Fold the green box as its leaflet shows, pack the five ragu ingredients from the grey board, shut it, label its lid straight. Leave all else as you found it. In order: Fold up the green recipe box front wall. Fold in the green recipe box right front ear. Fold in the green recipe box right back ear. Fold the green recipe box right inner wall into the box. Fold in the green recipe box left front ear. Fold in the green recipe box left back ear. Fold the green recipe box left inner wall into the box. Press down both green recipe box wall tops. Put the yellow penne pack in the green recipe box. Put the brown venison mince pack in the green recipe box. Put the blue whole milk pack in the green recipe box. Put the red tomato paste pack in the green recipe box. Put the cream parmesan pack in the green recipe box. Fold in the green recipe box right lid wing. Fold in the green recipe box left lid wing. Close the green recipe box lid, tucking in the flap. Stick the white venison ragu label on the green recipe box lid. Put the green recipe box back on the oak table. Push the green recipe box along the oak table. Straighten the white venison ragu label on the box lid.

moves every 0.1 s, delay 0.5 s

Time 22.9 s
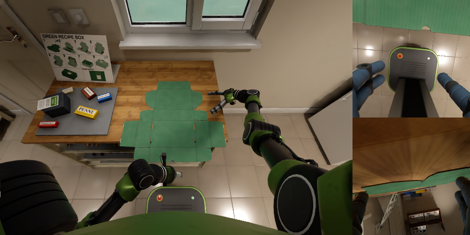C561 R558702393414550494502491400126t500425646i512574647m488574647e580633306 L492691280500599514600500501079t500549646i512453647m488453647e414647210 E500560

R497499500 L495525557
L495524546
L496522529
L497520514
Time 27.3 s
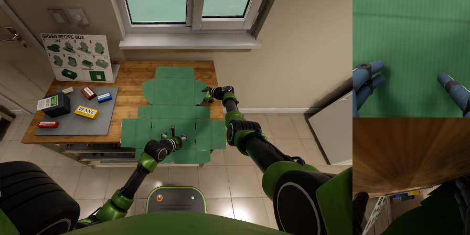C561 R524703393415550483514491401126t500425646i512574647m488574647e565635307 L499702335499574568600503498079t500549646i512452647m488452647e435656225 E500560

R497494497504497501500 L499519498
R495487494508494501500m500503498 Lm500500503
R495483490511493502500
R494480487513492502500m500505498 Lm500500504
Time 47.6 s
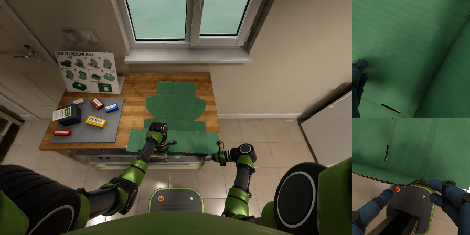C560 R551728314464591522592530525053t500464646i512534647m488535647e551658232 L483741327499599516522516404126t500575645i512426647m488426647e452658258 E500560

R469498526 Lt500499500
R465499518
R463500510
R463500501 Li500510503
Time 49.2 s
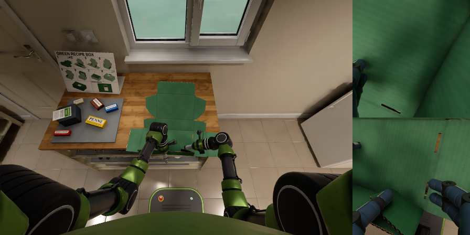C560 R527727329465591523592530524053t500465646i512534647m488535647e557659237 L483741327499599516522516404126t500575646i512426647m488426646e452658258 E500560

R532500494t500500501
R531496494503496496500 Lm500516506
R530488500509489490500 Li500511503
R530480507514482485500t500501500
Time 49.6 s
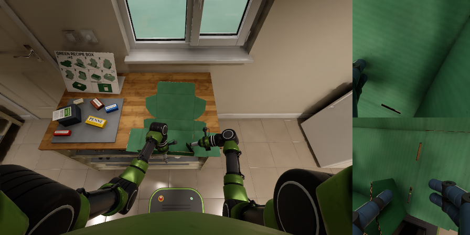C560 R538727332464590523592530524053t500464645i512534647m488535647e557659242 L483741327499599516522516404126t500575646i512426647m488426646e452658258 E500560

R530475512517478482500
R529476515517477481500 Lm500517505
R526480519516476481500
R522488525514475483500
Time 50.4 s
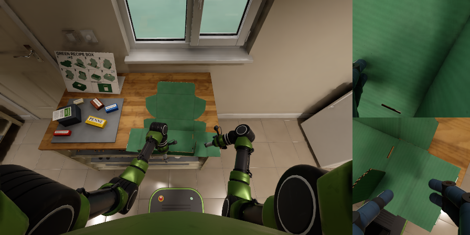C560 R557719336477591535585501553053t500465645i512534647m488535647e557659244 L483741327499599516522516404126t500575645i512426646m488426646e452658258 E500560

R496534564498469487500
R495529554497474489500 Lm500517506
R496518534498483493500
hold
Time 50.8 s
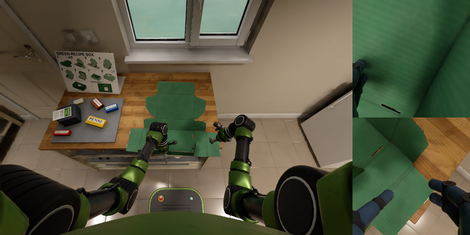C560 R561722350481591537559481578053t500465645i512534647m488535647e561659258 L483741327499599516522516404126t500575646i512426646m488426646e452658258 E500560

Li500509503
hold
hold
R488505498 Lt500500499m500517505
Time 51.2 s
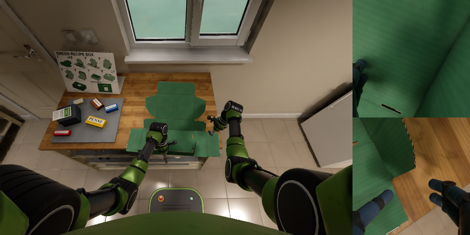C561 R560731366482594529534478591053t500465645i512534647m488535647e564651282 L483741327499599516522516404126t500575646i512427647m488426647e452658257 E500560

R477510496
R465511495500501500500
R460507495
R463499491500502501500
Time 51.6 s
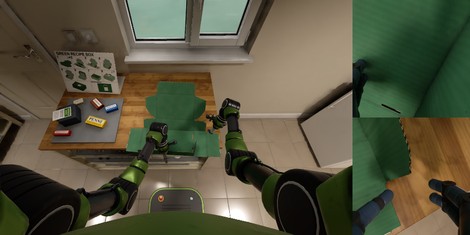C560 R560731366482594529533478592053t500465645i512534647m488535647e564651285 L483741327499599516522516404126t500575646i512426647m488426647e452658257 E500560

R470492485501504502500
R479487478501507504500 Li500508503
R486485472502511506500
R489487469502516508500 Lt500500501
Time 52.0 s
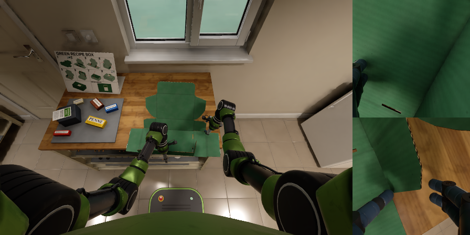C561 R550734365482594529534478592053t500465645i512534647m488535647e561651283 L483741327499599516522516404126t500575645i512427647m488426647e452658257 E500560

R490490469503519511500i500499499
R489493473503521512500i500498499
R488494477503522513500 Lm500517505
R486494481503522514500
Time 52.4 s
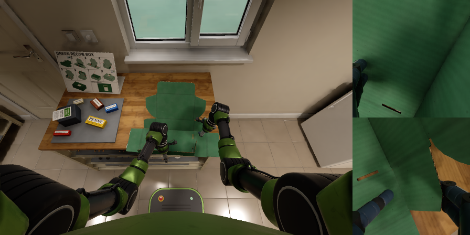C561 R543730360481593531540478589054t500465645i512536647m488535647e559655274 L483741327499599516522516404126t500575645i512426647m488426647e452658257 E500560

R485495483503522514500i500498500
R483495484503522514500
R481496486503521514500t500498500i500497500
R479495488503520514500t500497500 Li500508503
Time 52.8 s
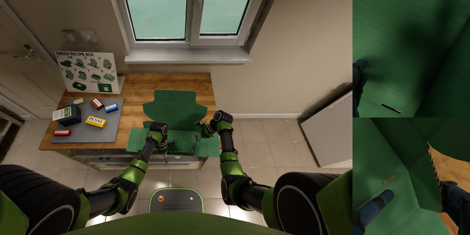C560 R540727351478590538561482577054t500465645i512535647m488535647e558658259 L483741327499599516522516404126t500575646i512426647m488426647e452658258 E500560

R477494491503519514500t500497500i500496499
R473493496503517513500i500495499
R471493500502514512500t500499500
R469494505501511510500t500501500 Lt500499499
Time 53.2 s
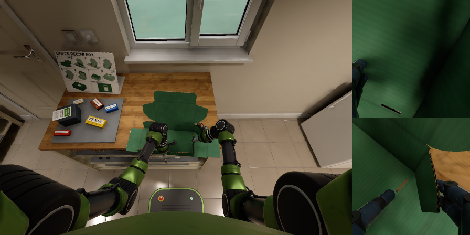C560 R534725346475584548582492557053t500466645i512536647m488535647e558659247 L483741327499599516522516404126t500575646i512426647m488426647e452658257 E500560

R470495509501508508500
R472496513501507506500
R476497514501505505500i500496500
R484498511 Lt500501500i500507503
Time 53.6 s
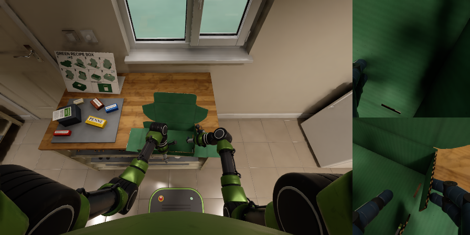C560 R526723345473579554591503541054t500464645i512535646m488535647e558659239 L483741327499599516522516404126t500575646i512426647m488426647e452658258 E500560

R493499506
R506501498500498499500
R517501494500496497500i500499500
R528501497499494495500i500501500 Li500507502
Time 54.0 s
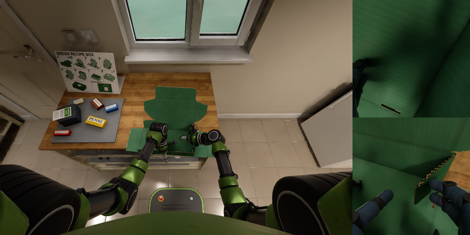C560 R518722348472577557594509534053t500464645i512534646m488535647e558659240 L483741327499599516522516404126t500574645i512426647m488426647e452658258 E500560

R535502504499494494500
R540502516500493494500i500502500
R544503523500493493500
R552498518502491493500i500502500 Lt500500501
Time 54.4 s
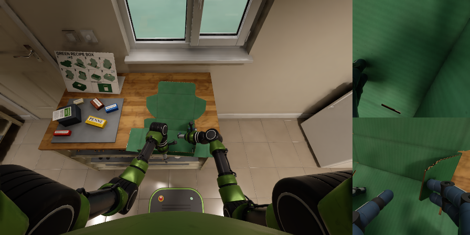C560 R518722349471577557593509535052t500464645i512531646m488535647e558659240 L483741327499599516522516404126t500575645i512426647m488426647e452658258 E500560

R560493506503488492500
R565489492505486491500
R566488484508483490500
R562492477510481488500
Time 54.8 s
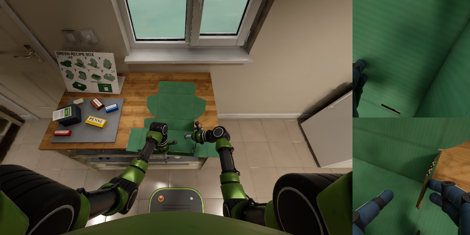C560 R530722352472579555591503542052t500464645i512533646m488535647e558659245 L483741327499599516522515404126t500575645i512426646m488426646e452658258 E500560

R557496471513478487500
R549501463515476486500
R541506456517475485500
R530513449518475485500
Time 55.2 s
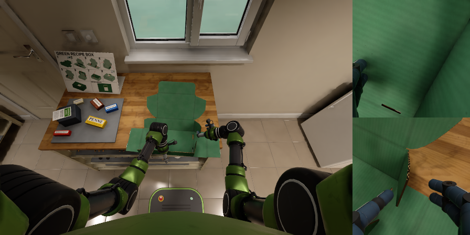C560 R550720352471578555584493554053t500464645i512534646m488535647e559659249 L483741327499599516522516404126t500575646i512426646m488426646e452658257 E500560

R520519442519475484500 Lt500500499
R511523437519475484500
R505527435519476484500 Lt500500499
R501532444517480486500 Li500506503
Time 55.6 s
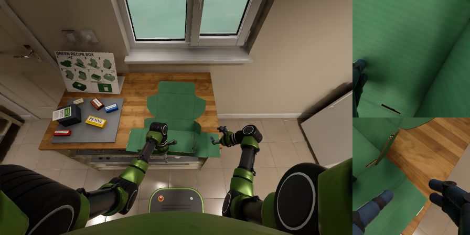C560 R568719340467572561562469572053t500464645i512534646m488535647e557659245 L483741327499599516522516404126t500575646i512426646m488426646e452658258 E500560

R497538459514485489500
R494540482510491494500
R492538505
R492527526503499499500
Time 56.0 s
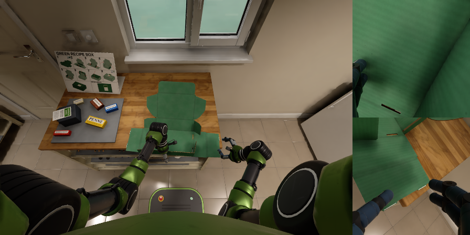C560 R573726321461564566535444575053t500464645i512534646m488535647e549658235 L483741327499599516522516404126t500575645i512426646m488426646e452658258 E500560

R493514538 Lt500500501
R494505533
hold
R498500508
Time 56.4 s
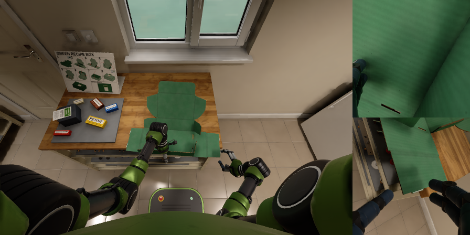C560 R572737314458559569524434572053t500464645i512534646m488535647e545658233 L483741327499599516522515404126t500575645i512426647m488426646e452658258 E500560

Li500507502
hold
hold
R498490500
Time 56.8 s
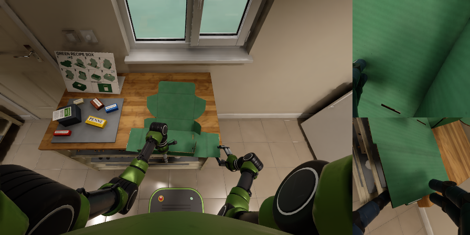C560 R570741324458559569524434571053t500464645i512534646m488535647e550659236 L483741327499599516522516404126t500575646i512426647m488426646e452658258 E500560

R497478500
R493461500
R491448501500501501500
R488445501499503504500 Lt500500499i500507503
R486448501498505507500
